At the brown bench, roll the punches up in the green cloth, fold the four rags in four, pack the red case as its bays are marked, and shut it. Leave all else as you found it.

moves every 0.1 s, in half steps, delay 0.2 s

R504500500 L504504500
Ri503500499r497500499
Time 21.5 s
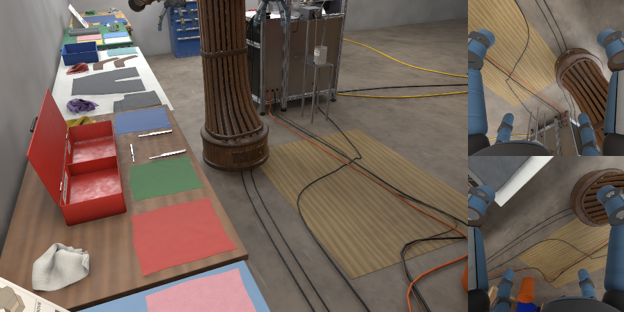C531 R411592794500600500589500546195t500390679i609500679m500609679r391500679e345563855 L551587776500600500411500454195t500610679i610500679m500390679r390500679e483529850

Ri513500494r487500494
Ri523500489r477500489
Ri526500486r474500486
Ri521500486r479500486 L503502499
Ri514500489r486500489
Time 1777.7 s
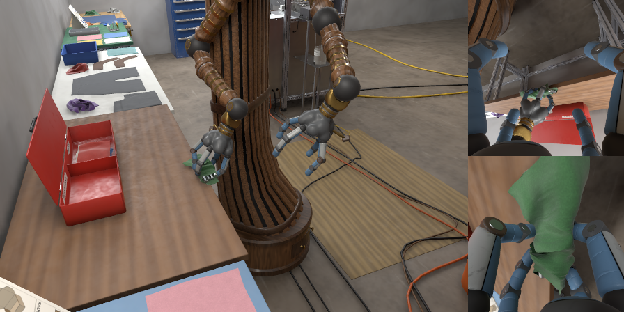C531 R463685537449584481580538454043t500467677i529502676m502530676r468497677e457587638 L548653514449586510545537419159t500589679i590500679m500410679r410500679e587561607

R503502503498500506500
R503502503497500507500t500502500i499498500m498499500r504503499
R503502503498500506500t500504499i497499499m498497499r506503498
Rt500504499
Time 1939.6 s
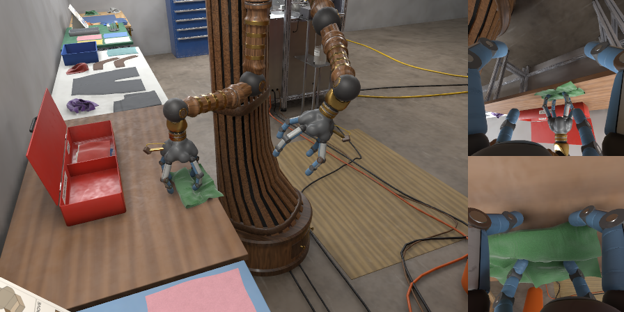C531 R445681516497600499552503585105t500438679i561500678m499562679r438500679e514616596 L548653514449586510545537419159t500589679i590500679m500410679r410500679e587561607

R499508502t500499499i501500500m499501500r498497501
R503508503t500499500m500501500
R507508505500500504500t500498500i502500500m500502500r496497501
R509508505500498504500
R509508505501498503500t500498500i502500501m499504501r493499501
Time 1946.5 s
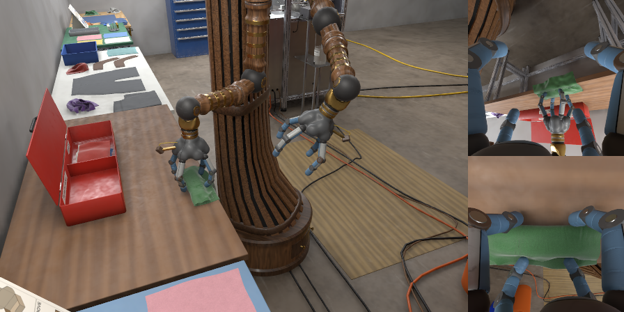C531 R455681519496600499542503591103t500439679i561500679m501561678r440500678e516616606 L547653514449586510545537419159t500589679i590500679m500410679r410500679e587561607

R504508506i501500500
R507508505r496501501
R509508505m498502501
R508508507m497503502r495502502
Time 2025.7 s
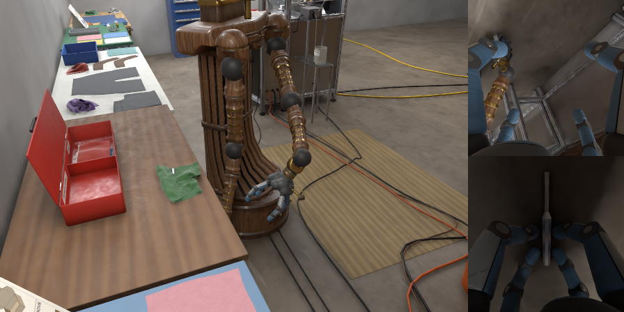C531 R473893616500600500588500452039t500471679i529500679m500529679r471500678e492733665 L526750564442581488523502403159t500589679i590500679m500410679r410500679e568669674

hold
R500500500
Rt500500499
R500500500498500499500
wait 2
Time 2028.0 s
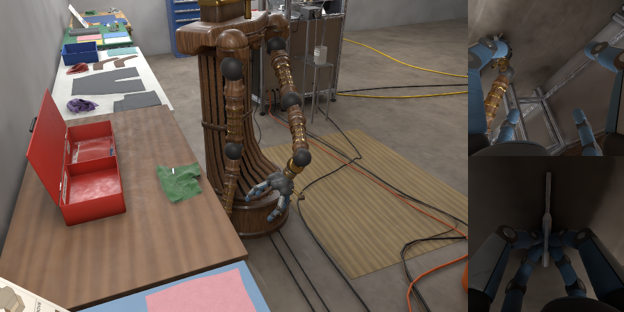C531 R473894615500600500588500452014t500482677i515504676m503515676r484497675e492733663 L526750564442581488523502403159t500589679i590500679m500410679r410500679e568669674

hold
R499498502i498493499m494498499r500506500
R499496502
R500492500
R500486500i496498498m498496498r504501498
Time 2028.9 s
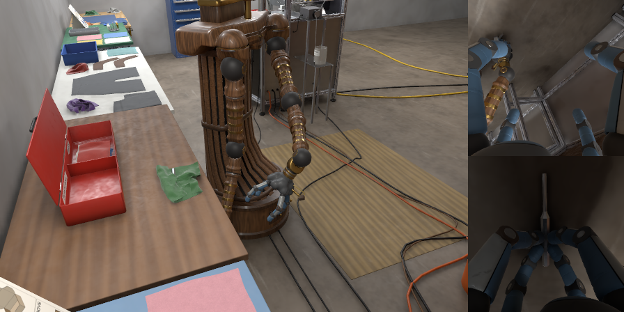C531 R473891615500600500588500452013t500483677i516501676m501516677r481499677e494733668 L526750564442581488523502403159t500589679i590500679m500410679r410500679e568669674

Rt500503498i494500497m498491495r509502495
Rt500504498i494500496m498490494r510503494
Rt500504498i493500496m498489494r511503494
Rm497489493r512503493
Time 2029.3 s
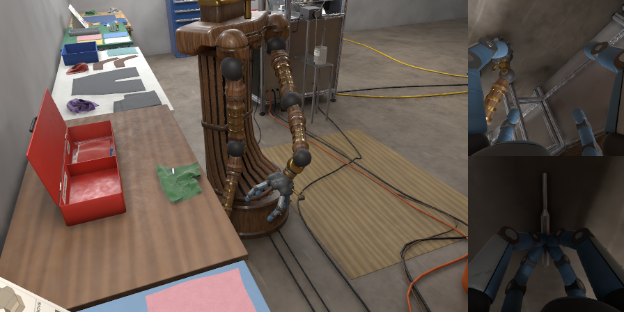C531 R473889616500600500588500452008t500487675i512500674m502514676r483497676e495733671 L526750564442581488523502403159t500589679i590500679m500410679r410500679e568669674

R500502500t500503498
R500510500i494500496
R500514500m497489493
R500514500t500504499i493500497m499490495
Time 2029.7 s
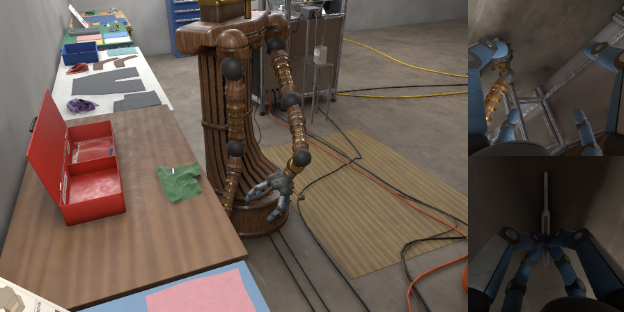C531 R473890616500600500588500452006t500488675i511500673m503514676r484497676e495733670 L526750564442581488523502403159t500589679i590500679m500410679r410500679e568669674

R500510500t500503499i493500497
Rt500497505i506501506m501505506r496502505
Rt500498504i505501506r496502505
R501506503t500500503m501504505r498502504
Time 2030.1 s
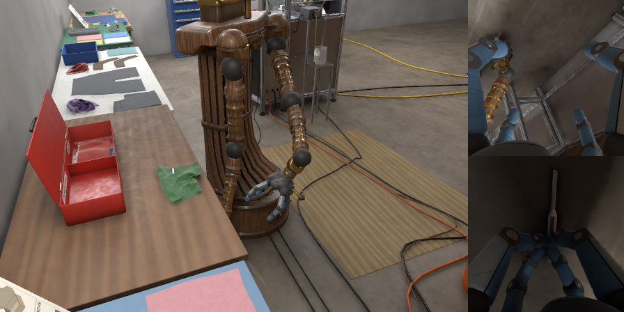C531 R473892615500600500588500452001t500488675i510499673m499509673r487498674e493733666 L526750564442581488523502403159t500589679i590500679m500410679r410500679e568669674

Rt500504501i502500504m500502504r503500501
Rt500506500i501501503m501501503r505500500
Rt500498499i506501503m501507503r500500499
Rt500489500i514500503m500516503r493500499
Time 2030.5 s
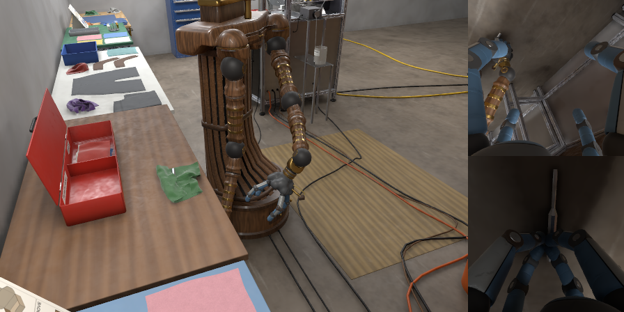C531 R473891615500600500588499452003t500487680i510499676m499509676r484500679e493733667 L526750564442581488523502403159t500589679i590500679m500410679r410500679e568669674

Rt500487500i523500503m500525503r488500499
Rt500488499i526500504m500527504r489500500
Rt500494499i526500506m500527506
Ri523500506m500523506
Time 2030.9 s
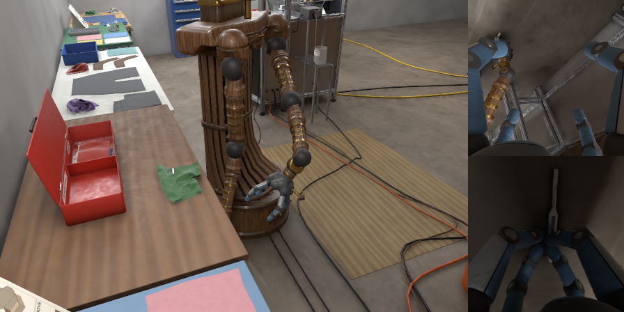C531 R473892615500600499588499452016t500478680i514500674m500514674r480500678e493733667 L526750564442581488523502403159t500589679i590500679m500410679r410500679e568669674

Ri520501507m500519506
Ri517501507m501515506
Ri514500508m500502504
Rm500489500
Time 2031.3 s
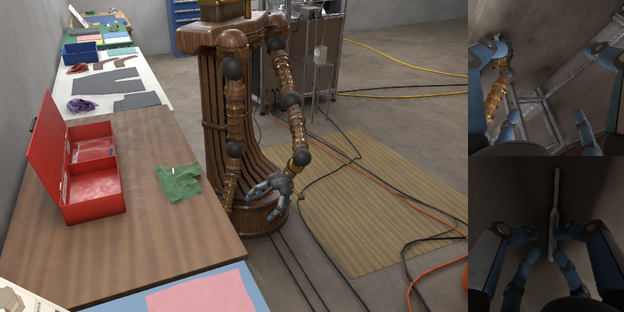C531 R473892615500600499588499452043t500472679i529500675m500535678r473500679e493733667 L526750564442581488523502403159t500589679i590500679m500410679r410500679e568669674

Ri502498503m500487498
Rt500498500i491499498m500491497r498500500
R511498506500502500500i488499497m500495498
R520500510500504500500i491500497r498500500
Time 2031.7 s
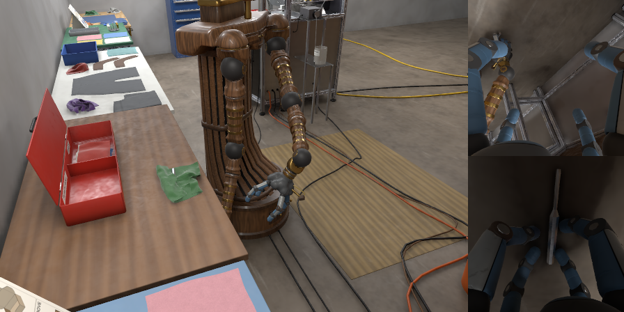C531 R473893615500600500588500452042t500472679i542501683m500534681r473500679e492733665 L526750563442581488523502403159t500589679i590500679m500410679r410500679e568669674

R516504508m500499500
R507506503i498500499m500501500
R502504501
hold
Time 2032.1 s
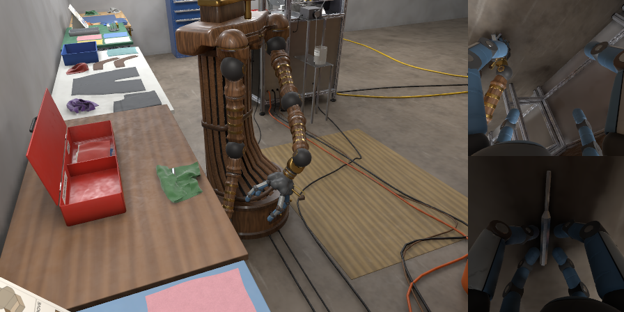C531 R476894617500600500587500450039t500470679i531500679m500529679r471500679e493733666 L526750564442581488523502403159t500589679i590500679m500410679r410500679e568669674

hold
R498500499t500501500i499500500m500499500r501500500
R494500498500502500500t500503500i497500500m500497500r503500500
Rt500505500i495500500m500495500r505500500
R498502499t500505500i495499500m500495500r505500500
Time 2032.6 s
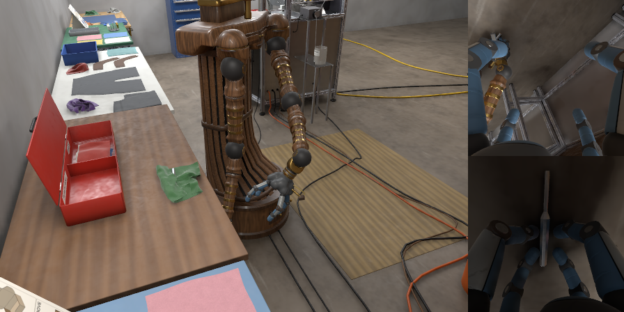C531 R476894617500600500587500450039t500471679i530500679m500530679r471500679e493733665 L526750564442581488523502403159t500589679i590500679m500410679r410500679e568669674

Rt500505500i494499500m500495500r505500500
Rt500505500i494499500m500495500r505500500
Rt500505500i493499499m500495500r506500500
Rt500505500i493499499m500495500r506500500
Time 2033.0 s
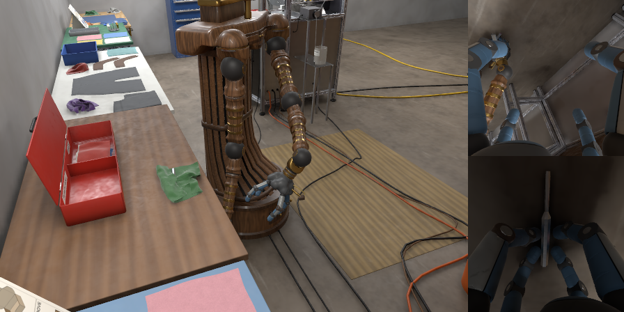C531 R476894617500600501586500449028t500477679i528501680m500525679r475500679e493733665 L526750564442581488523502403159t500589679i590500679m500410679r410500679e568669674

Rt500506500i492499499m500499500r506500500
Rt500503498i494500497m498495497r504501497
Rt500505496i490500495m498491495r507501495
hold
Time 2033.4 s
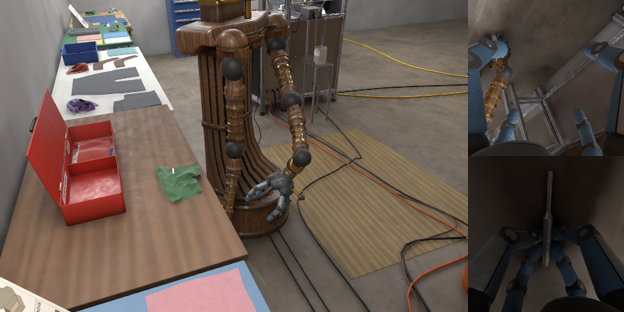C531 R476894617500600501586500449020t500482680i524500680m501521680r480500680e493733665 L526750564442581488523502403159t500589679i590500679m500410679r410500679e568669674

Ri493498496
Ri494497497r503502498
Ri495497498r503503499
hold
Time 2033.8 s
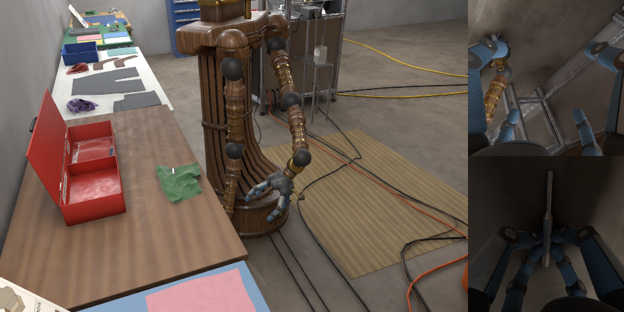C531 R476894617500600500586500449018t500483678i521502678m502520678r483499677e492733665 L526750564442581488523502403159t500589679i590500679m500410679r410500679e568669674

hold
R499498502
R499494502i495496497m497492496
R498492499
R498490499
R500488500i497496499m496496498r504504498
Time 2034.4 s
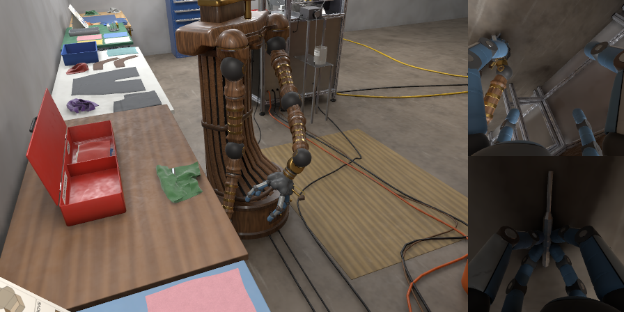C531 R476894617500600500586500449016t500483678i521502678m502519678r482499678e493733666 L526750564442581488523502403159t500589679i590500679m500410679r410500679e568669674

R500484500i496497499m496495498r505504498
R499480502t500503499i493500497m498494497r507501496
R500480500t500503498i492500496m499492496r509500495
R502486501t500504498i493500496m499491495r510500495
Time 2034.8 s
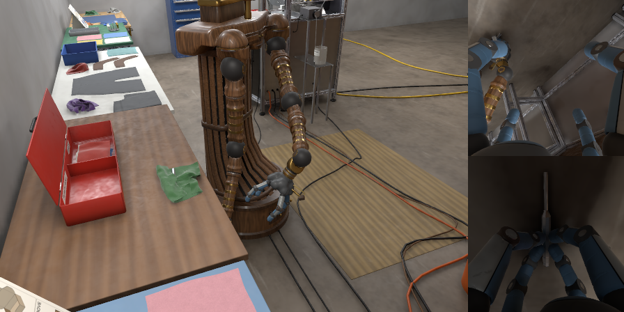C531 R476892617500600500586500449013t500485677i519500677m501517677r483500678e494733669 L526750564442581488523502403159t500589679i590500679m500410679r410500679e568669674

R500494500i493499496m498490494r510501494
Rt500505497i493499496m497490494r510502494
Rt500506497i492499496m497489494r511502494
R500498500498500499500i491499495m497488493r512502493
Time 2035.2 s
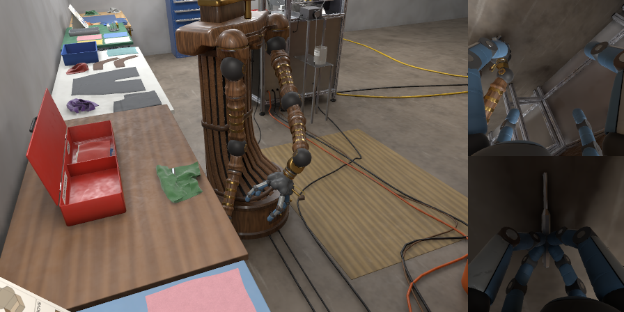C531 R476889617500600500586500449010t500486676i516501675m503516677r484498677e496733673 L526750564442581488523502403159t500589679i590500679m500410679r410500679e568669674

hold
R500504500
R500514500
R500518500
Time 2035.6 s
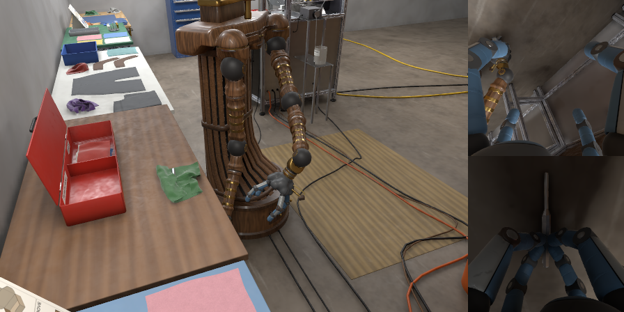C531 R476889617500600500586500450010t500487676i515502675m503516677r485497677e496733673 L526750564442581488523502403159t500589679i590500679m500410679r410500679e568669674

R500516500i496499498
R500510500t500504498
R499512502t500501500i501500501m498496499r503502499
Rt500498501i504500502m498500501r500502501
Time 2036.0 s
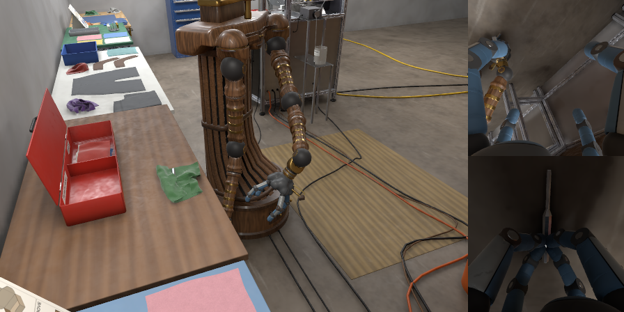C531 R476892617500600500586500450004t500489675i511500673m502513675r488498675e494733669 L526750564442581488523502403159t500589679i590500679m500410679r410500679e568669674

hold
hold
hold
R500512504t500499501i504500503m497500501r500502500
Rt500493502i509500504m497506502r494502501
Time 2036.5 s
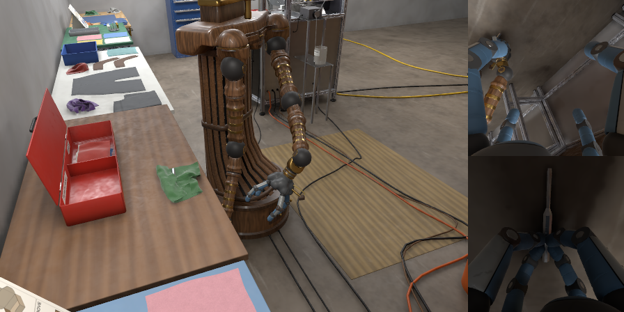C531 R476892616500600499586499450008t500487676i512500673m503514675r487498676e494733668 L526750564442581488523502403159t500589679i590500679m500410679r410500679e568669674

Rt500487502i515501505m497512503r487503502
Rt500487502i517500506m497514503r485502503
Ri520500509r489501503
Ri523500511
Ri525500512
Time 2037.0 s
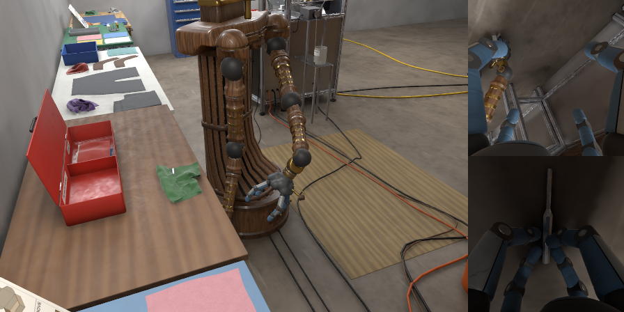C531 R475893616500600500586500449032t500474679i513500670m501525678r474500678e493733667 L525750564442581488523502403159t500589679i590500679m500410679r410500679e568669674

Rt500499500i528500513
Ri530500514
Ri533500514
Ri535500515
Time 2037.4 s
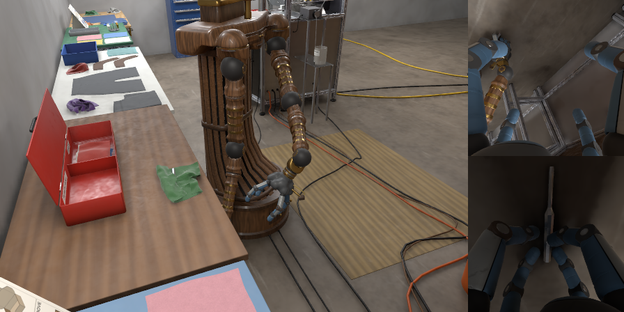C531 R475893616500600500586500450037t500471679i516500671m500528678r471500679e493733667 L526750564442581488523502403159t500589679i590500679m500410679r410500679e568669674

Ri538500515
Ri540500515
Ri542500514
R506510513i543500514
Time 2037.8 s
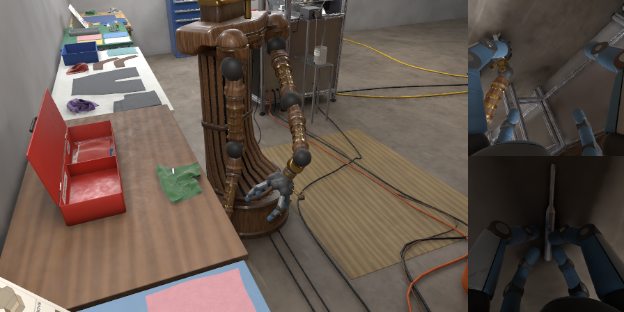C531 R475892615500600499586500450038t500471679i519500674m500529678r471500679e493733667 L526750564442581488523502403159t500589679i590500679m500410679r410500679e568669674

R504504512i545500514
R502500511t500499500i544499512m500501501r499500500
R500488500i492499497
R504486508i476500493m500501500
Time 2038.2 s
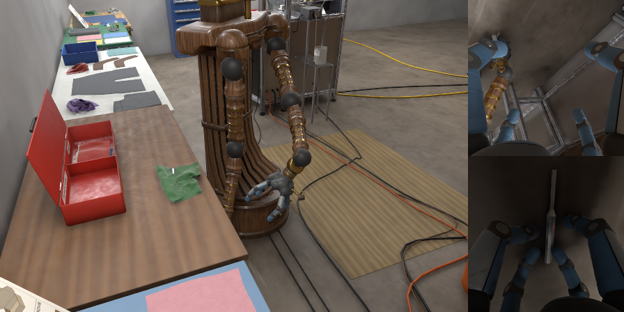C531 R475892616500600500586500450038t500471679i554500687m500529679r471500679e494733667 L526750564442581488523502403159t500589679i590500679m500410679r410500679e568669674

R499488508i472500493
R498494510i484500495
Ri492500497
hold
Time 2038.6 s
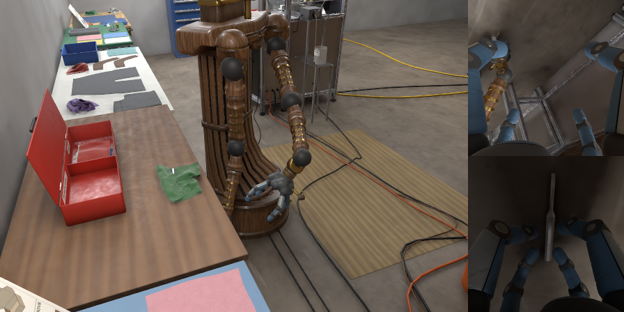C531 R476890618500600500586500449040t500470679i535500681m500530679r470500679e495733672 L526750564442581488523502403159t500589679i590500679m500410679r410500679e568669674

R500498500
hold
R503502503500502500500
R505508508500508500500
R505512508500508500500
R503514503
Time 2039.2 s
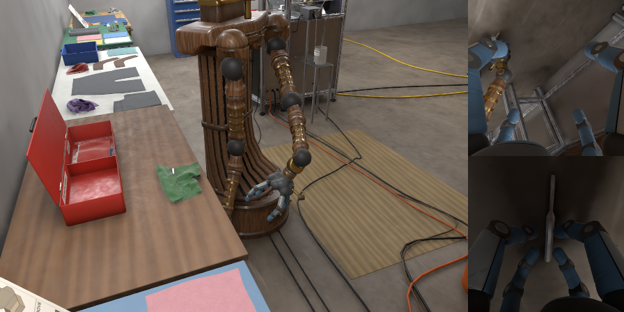C531 R476890618500600500586500449040t500470679i530500679m500530679r470500679e496733673 L526750564442581488523502403159t500589679i590500679m500410679r410500679e568669674

R502514501
R502510501
R500506500
hold
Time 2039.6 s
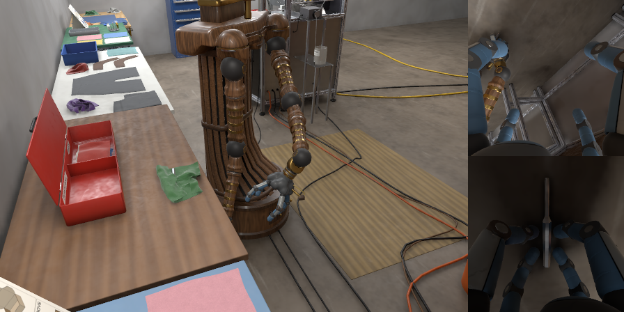C531 R477894620500600500584500446040t500470679i530500679m500530679r470500679e494733669 L526750564442581488523502403159t500589679i590500679m500410679r410500679e568669674

hold
Rt500503500i497500500m500497500r503500500
Rt500505500i495500500m500495500r505500500
Rt500505500
Rt500505500i494500500m500495500r506500500
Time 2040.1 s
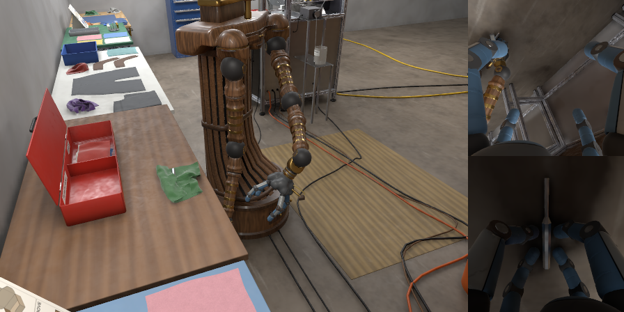C531 R477894619500600500584500446039t500471679i530500679m500529679r471500679e494733668 L526750564442581488523502403159t500589679i590500679m500410679r410500679e568669674

Rt500505500i494500500m500495500r506500500
Rt500505500i494500500m500495500r506500500
Rt500505500i493500499m499500500r507500499
Rt500500499i493500499r507500499
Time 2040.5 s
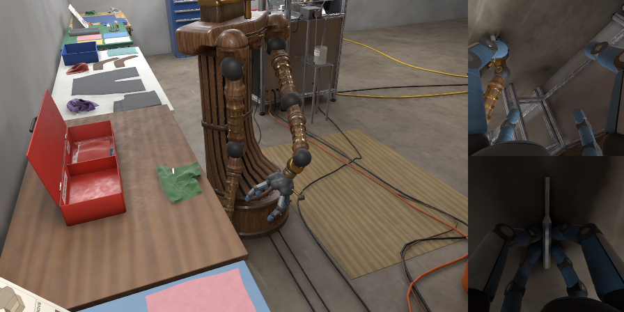C531 R477894619500600500584500446027t500478679i525500680m501524679r475500680e494733668 L526750564442581488523502403159t500589679i590500679m500410679r410500679e568669674

Rt500499499i498500499r504500499
Rt500505498i493500497m500491497r506501497
Rt500509496i488500493m500485493r510501494
Rt500512495i483500491m500482491r514501492
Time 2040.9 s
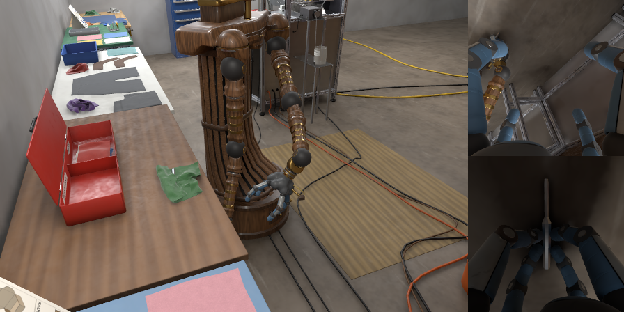C531 R477894620500600500584500446025t500479679i523500680m500524679r480499680e494733668 L526750564442581488523502403159t500589679i590500679m500410679r410500679e568669674

Ri484498492m498485493
Ri487495493m495487493r510503494
Ri488494494m494489494
Ri489493494m493489494r507505496
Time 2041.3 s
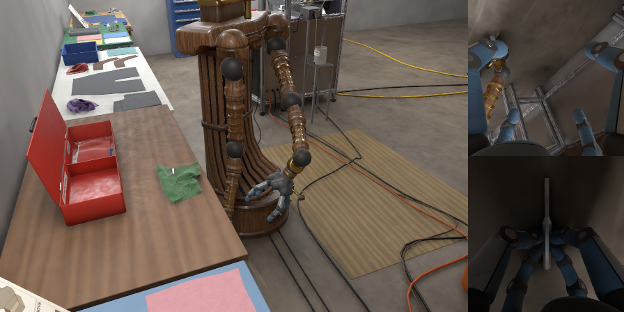C531 R477894619500600500584500446016t500483678i519504677m504518677r485498677e494733668 L526750564442581488523502403159t500589679i590500679m500410679r410500679e568669674

hold
Ri489492494r505505498
hold
Ri489491494m492489494r505506498
hold
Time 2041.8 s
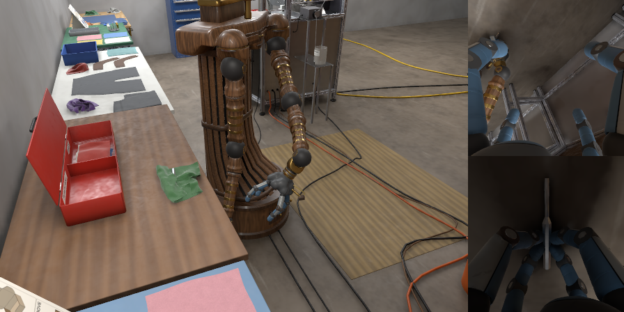C531 R477894619500600500584500446016t500482678i518503677m504518677r486497676e494733668 L526750564442581488523502403159t500589679i590500679m500410679r410500679e568669674

Rt501510494i489490494r505507497
R500498500
R500496500
R500492500t501509495i489490494m491490495r504508498
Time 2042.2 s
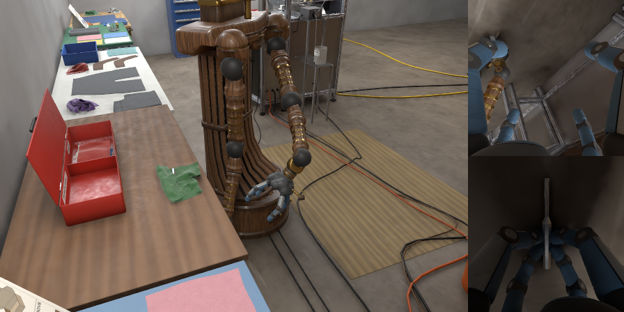C531 R477894619500600500584500446016t500482678i518503677m504518677r486498676e494733668 L526750564442581488523502403159t500589679i590500679m500410679r410500679e568669674

R498492499t501506497i492492496m492493496
R498488499t501506497i491491495m492491495r506508497
R500484500t501507496i490490494m492490494r508508496
R501480503
